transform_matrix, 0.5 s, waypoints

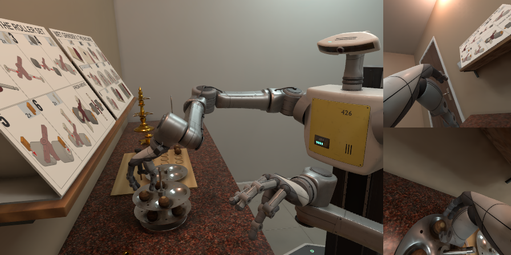R 789 -221 134, 0 0 -100, 66 -75 0, 38, tips 14 24 134, 25 78 135, 7 78 135, -11 43 71. L 722 214 237, 89 2 -46, -44 -23 -87, 104, tips 9 10 133, 25 -111 135, 7 -113 136, -11 -44 71. Base. Camera 1027 575 558, -46 -85 -27, -87 49 -5
right matrix: 0.751 0.660 -0.002 0.789 0.660 -0.751 0.000 -0.221 -0.001 -0.002 -1.000 0.134; gripper: 0.038; thumb: 0.014 0.024 0.134; index: 0.025 0.078 0.135; middle: 0.007 0.078 0.135; ring: -0.011 0.043 0.071
left matrix: 0.126 -0.441 0.889 0.722 -0.973 -0.231 0.023 0.214 0.195 -0.867 -0.458 0.237; gripper: 0.104; thumb: 0.009 0.010 0.133; index: 0.025 -0.111 0.135; middle: 0.007 -0.113 0.136; ring: -0.011 -0.044 0.071
base: 0.000 0.000 0.000

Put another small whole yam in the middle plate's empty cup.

right matrix: 0.733 0.680 -0.015 0.779 0.680 -0.733 -0.013 -0.267 -0.020 0.000 -1.000 0.196; gripper: 0.048; thumb: 0.013 0.019 0.134; index: 0.025 0.083 0.135; middle: 0.007 0.083 0.135; ring: -0.011 0.044 0.071
left matrix: 0.126 -0.441 0.889 0.722 -0.973 -0.229 0.024 0.214 0.193 -0.868 -0.458 0.237; index: 0.026 -0.113 0.135; middle: 0.006 -0.113 0.136
